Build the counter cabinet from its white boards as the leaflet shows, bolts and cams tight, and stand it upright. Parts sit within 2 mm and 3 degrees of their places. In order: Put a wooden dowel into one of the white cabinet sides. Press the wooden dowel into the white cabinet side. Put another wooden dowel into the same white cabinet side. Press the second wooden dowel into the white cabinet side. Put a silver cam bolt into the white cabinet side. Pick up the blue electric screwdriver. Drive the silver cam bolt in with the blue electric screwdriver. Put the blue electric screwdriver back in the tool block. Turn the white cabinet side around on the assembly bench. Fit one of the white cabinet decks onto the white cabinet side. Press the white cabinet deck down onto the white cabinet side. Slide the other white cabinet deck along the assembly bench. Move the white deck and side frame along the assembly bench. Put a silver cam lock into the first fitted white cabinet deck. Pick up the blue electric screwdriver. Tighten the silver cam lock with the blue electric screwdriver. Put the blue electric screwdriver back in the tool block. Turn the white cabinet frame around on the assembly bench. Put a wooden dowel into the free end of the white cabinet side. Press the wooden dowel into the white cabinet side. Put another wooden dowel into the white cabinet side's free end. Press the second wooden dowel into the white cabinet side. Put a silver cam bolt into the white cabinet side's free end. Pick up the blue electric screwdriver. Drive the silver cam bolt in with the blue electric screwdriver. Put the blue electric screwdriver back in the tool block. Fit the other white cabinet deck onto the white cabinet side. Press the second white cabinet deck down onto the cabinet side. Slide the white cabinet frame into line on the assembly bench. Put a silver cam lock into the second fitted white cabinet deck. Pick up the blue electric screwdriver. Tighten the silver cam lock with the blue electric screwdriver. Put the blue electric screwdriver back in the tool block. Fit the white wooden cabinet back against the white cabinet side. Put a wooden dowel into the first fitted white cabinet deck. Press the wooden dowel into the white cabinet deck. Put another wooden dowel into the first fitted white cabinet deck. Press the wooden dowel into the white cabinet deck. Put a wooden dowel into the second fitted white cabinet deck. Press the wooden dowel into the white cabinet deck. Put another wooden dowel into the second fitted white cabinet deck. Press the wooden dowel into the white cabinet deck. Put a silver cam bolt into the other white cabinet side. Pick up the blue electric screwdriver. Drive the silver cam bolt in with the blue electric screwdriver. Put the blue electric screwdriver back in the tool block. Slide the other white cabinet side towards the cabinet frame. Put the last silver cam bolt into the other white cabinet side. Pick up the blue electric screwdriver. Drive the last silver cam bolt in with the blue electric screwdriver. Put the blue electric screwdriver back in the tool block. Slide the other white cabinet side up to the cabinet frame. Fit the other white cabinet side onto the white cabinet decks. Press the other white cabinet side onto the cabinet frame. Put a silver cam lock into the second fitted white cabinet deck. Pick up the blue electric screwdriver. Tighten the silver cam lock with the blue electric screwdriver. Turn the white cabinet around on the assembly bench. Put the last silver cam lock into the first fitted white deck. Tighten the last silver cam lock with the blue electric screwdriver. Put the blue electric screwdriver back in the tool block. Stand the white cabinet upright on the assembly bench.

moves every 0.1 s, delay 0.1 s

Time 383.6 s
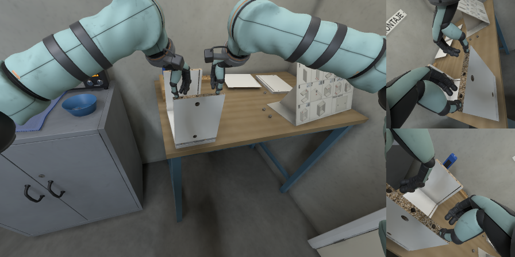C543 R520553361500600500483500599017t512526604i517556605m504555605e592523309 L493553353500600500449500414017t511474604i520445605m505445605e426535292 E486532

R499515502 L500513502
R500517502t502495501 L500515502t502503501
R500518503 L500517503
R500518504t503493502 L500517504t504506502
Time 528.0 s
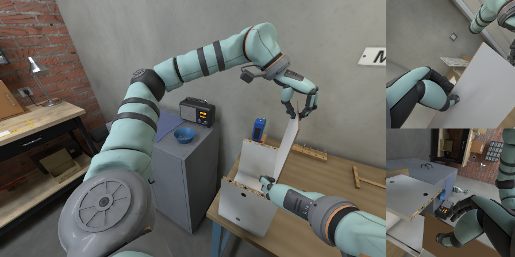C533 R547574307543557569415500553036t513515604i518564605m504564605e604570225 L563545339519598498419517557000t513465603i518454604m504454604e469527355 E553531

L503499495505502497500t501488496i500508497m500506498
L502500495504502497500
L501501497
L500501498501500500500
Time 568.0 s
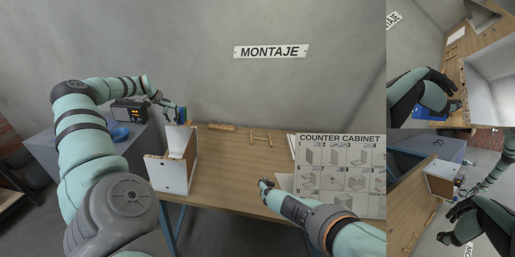C533 R545574304544557569416499554030t512517605i517560605m503560606e604572226 L472587414500600500405500470016t513475605i520446605m505447605e428530341 E553531

L500502499
L499502499
L499503499
L500505499
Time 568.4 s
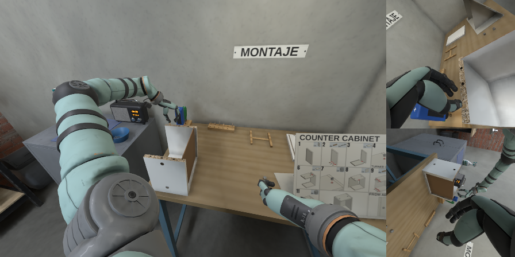C533 R545574305544557569416499554030t512517605i517560605m503560606e604572227 L471588415500600500405500470015t512474604i520446605m505447605e428530342 E553531

L500507500t501501500
L500508500
L500510500
L500511500t502502501
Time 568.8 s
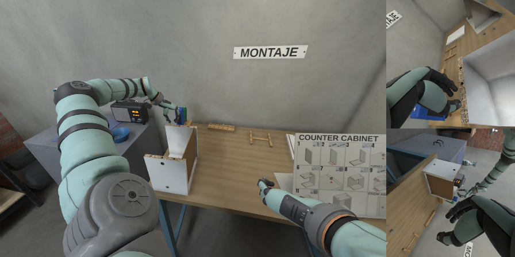C533 R545574305544557570416499554030t512517605i517560605m503560606e604573228 L471588415500600500405500470014t511473603i520446605m505447605e428530343 E553531

L501512501t503503501
L501513502
L501514502t505504502
hold
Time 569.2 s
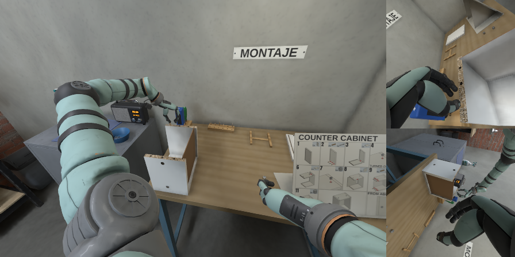C533 R545574305544556570416499554030t512517605i517560605m503560606e604573228 L471589416499600501405499469014t510473603i520446605m505447605e428531344 E553531

L501514502t506505503
L500501503500500500500t506507503i500499500m500498500
Lt507507503
Lt503505501
hold
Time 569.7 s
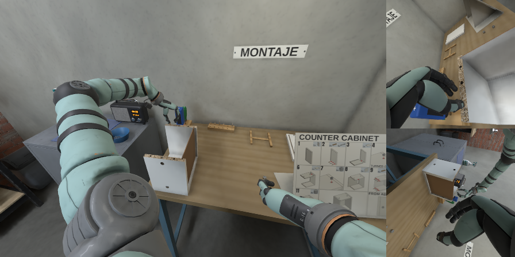C533 R545574305544557569416500554030t512517605i517560605m503560606e604572226 L471589415498600501405499469023t518481606i520446605m505445605e428530342 E553531

Lt497498500
Lt496495499i500501500m500501500
R500499498 L500495498t496494499
L500492500t497494499
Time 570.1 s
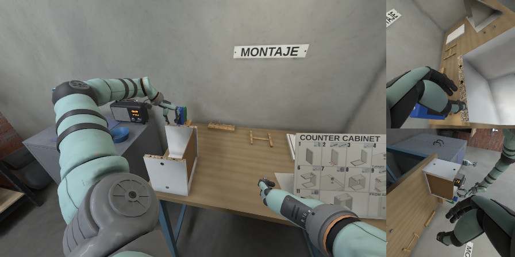C533 R545574304544557569416499554030t512517605i517560605m503560606e604572226 L471589415499600501405499469022t515480606i520446605m505445605e428530342 E553531

L501492499499500499500t498494499m500501500
L502494498t499497499
L502496497500500499500t500499499
L501498497t500501500
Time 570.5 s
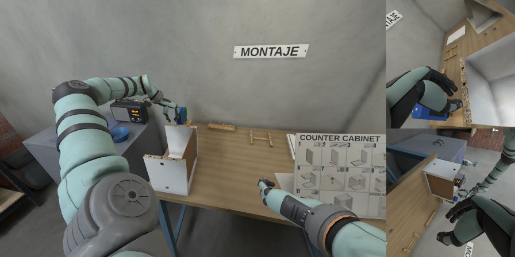C533 R545574304544557569416500554030t512517605i517560605m503560606e604572226 L472587414500600500405500469015t513474605i520446605m505446605e428530341 E553531

hold
hold
hold
hold
L499500499
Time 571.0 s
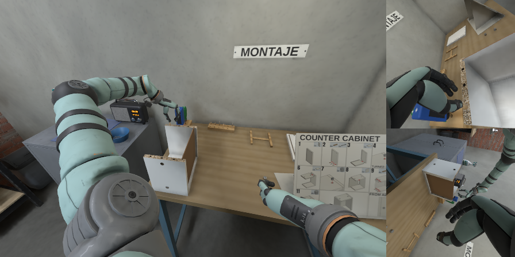C533 R545574304544557569416499554030t512517605i517560605m503560606e604572226 L472587414500600500405500469016t513475605i520446605m505446605e428530341 E553531

L499502499
L500503499
L500503499
L500504499
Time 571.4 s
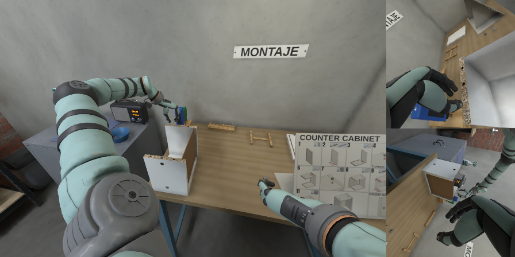C533 R545574304544557569416499554030t512517605i517560605m503560606e604572226 L472588415500600500405500469016t512475605i520446605m505446605e428530342 E553531

L500506499
L500507499
L500508500
hold
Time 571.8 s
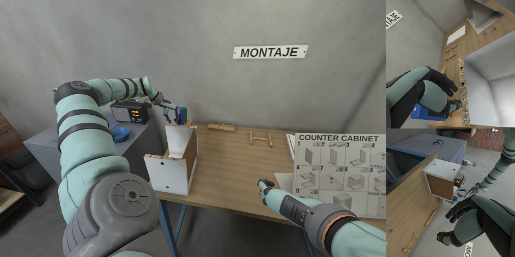C533 R545574305544557570416499554030t512517605i517560605m503560606e604573227 L472588416500600500405500469015t512474604i520446605m505446605e428531343 E553531

hold
Lt502502501
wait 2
L502508500t502502501
L503509501
Lt503502501
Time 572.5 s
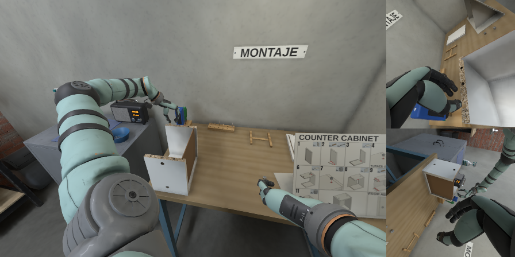C533 R545574305544557570416499554030t512517605i517560605m503560606e604573228 L472588416500600500405500469016t512475604i520446605m505446605e429531344 E553531

L502511501
L502512501
L502513501
hold
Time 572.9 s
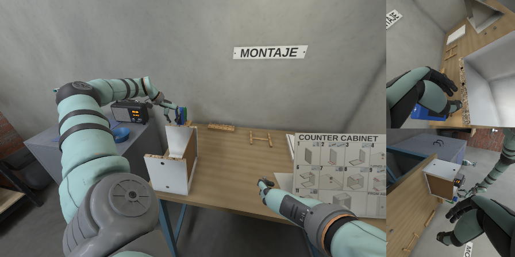C533 R545574305544556570416499554030t512517605i517560605m503560606e604573228 L472588416499600501405500469017t511476604i520446605m505446605e429531344 E553531

L502513502t504501501
hold
Lt505500501
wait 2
L502515502
hold
L502516502t505499501
L502517503
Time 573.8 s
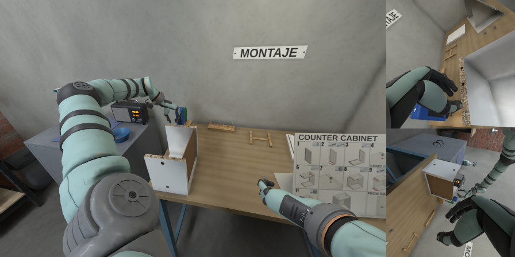C533 R545574305544556570416499554030t512517605i517560605m503560606e604573228 L472588416499600501405499469017t512476605i520446605m505446605e429531345 E553531

Lt506499500
hold
Lt506498500
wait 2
Lt506498501
hold
L503517502
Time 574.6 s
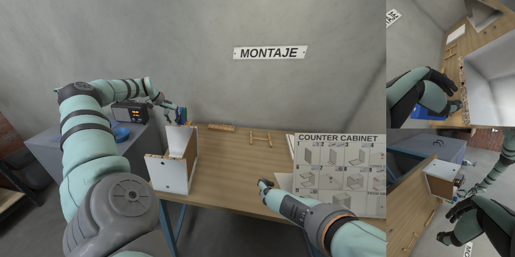C533 R545574305544556570416499554030t512517605i517560605m503560606e604573228 L472589417499600501405499469017t513476605i520446605m505446605e429531345 E553531

L503518503
L502519503t506497500
L502519503
L501502504499500500500
hold
Lt502499500
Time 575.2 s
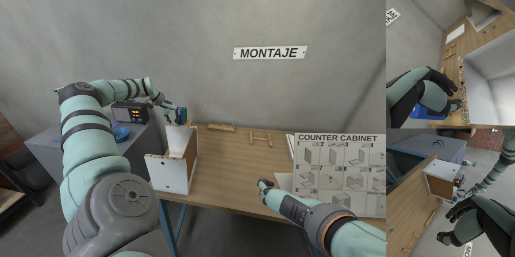C533 R545574305544557569416499554030t512517605i517560605m503560606e604572227 L472589416498600500405498469015t517474605i520446605m505446605e429531344 E553531

L501501499501500499500t497500500
Lt495499500
L500496498t494499500
L499485499t494499500
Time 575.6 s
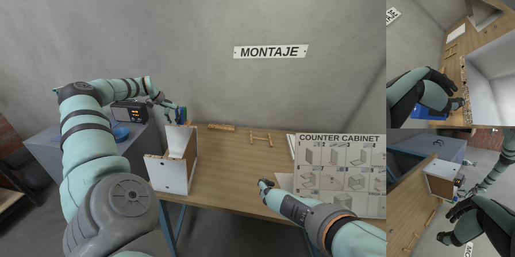C533 R545574305544557569416499554030t512517605i517560605m503560606e604572227 L472589416498600500405498469016t517475605i520446605m505446605e429531343 E553531

L499479499t497500500
L500486498t499501500
hold
hold
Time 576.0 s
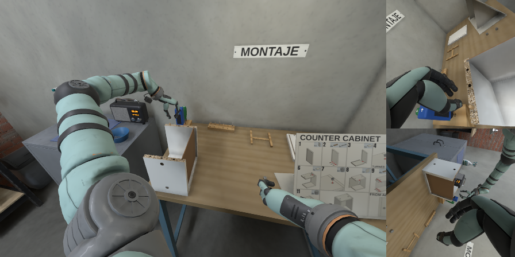C533 R545574304544557569416500554030t512517605i517560605m503560606e604572226 L472583416499600500405499469016t512475605i520446605m505446605e428530342 E553531

hold
hold
hold
L500500499
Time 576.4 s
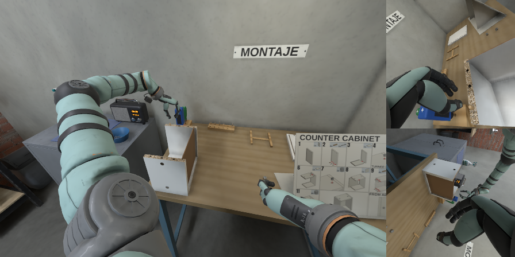C533 R545574304544557569416499554030t512517605i517560605m503560606e604572226 L472583416499600500405499469016t512475605i520446605m505446605e428530342 E553531

hold
hold
hold
B500500501
B502500506
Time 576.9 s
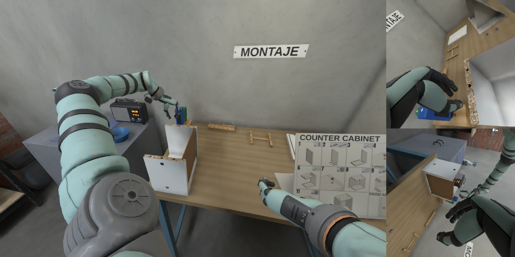C533 R545574304544557569416499554030t512517605i517560605m503560606e604572226 L472584416499600500405499469016t512475605i520446605m505446605e428530342 E553531

B504500514
B506500521
B508500528
L500498499 B510501535
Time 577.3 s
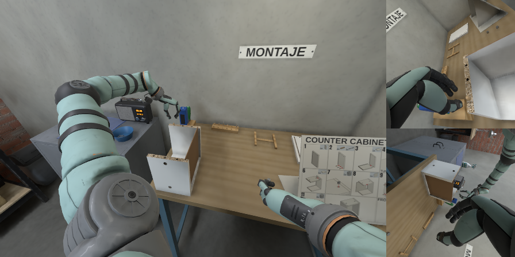C533 R545574305544557569416499554030t512517605i517560605m503560606e604572228 L472584416499600500405499469016t512475605i520446605m505446605e428530342 E553531

B512501542
B513501549
B515501555
B517501560
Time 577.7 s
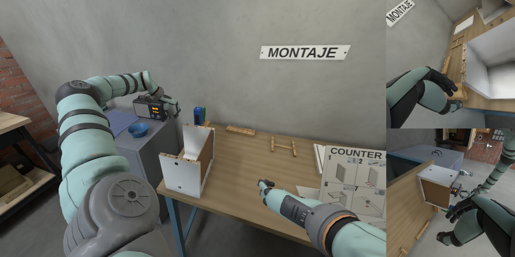C533 R545574305544557569416499554030t512517605i517560605m503560606e604572229 L472584416499600500405499469016t512475605i520446605m505446605e427530341 E553531

B518501565
B519501570
B520501573
B522501576
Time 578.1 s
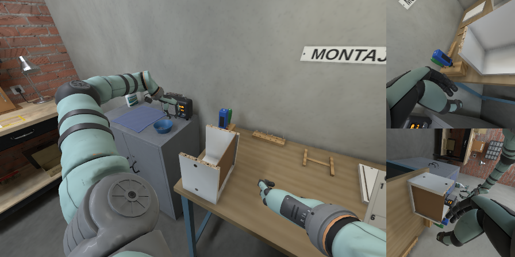C533 R545574305544557569416499554030t512517605i517560605m503560606e604572230 L472584416499600500405499469016t512475605i520446605m505446605e426530341 E553531

B522502579
B522502581
B523502582
B523502583
